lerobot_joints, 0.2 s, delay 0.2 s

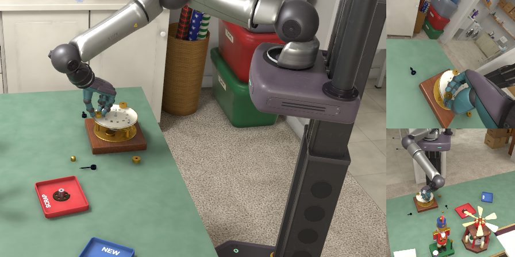R joints 17 89 62 61 99 -103 -7, 576 13 98, 0 0 -100, -65 -76 0, 14, tips 16 32 124, 24 60 125, 6 61 126, -11 43 55, -22 42 51. Torso joints 848. Base. Camera 259 1417 977, 2 -84 -54, -99 -9 11
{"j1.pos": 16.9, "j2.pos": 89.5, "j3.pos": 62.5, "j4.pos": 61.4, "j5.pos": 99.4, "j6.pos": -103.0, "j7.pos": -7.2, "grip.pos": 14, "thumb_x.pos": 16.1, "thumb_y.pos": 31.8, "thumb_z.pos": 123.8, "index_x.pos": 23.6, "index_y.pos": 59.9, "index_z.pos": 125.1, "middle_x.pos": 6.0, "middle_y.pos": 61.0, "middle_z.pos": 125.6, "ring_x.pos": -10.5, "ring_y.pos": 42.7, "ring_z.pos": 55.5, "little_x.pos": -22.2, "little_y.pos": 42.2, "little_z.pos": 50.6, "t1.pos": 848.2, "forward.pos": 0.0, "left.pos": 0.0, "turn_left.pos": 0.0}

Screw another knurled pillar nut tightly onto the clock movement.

{"j1.pos": 21.8, "j2.pos": 94.8, "j3.pos": 69.5, "j4.pos": 47.1, "j5.pos": 120.9, "j6.pos": -102.6, "j7.pos": 33.3, "grip.pos": 0, "thumb_x.pos": 15.1, "thumb_y.pos": 49.9, "thumb_z.pos": 117.8, "index_x.pos": 22.1, "index_y.pos": 51.4, "index_z.pos": 121.8, "middle_x.pos": 5.7, "middle_y.pos": 49.3, "middle_z.pos": 120.5, "ring_x.pos": -10.8, "ring_y.pos": 42.9, "ring_z.pos": 55.2, "little_x.pos": -21.8, "little_y.pos": 42.2, "little_z.pos": 50.6, "t1.pos": 850.3, "forward.pos": 0.0, "left.pos": 0.1, "turn_left.pos": 0.0}
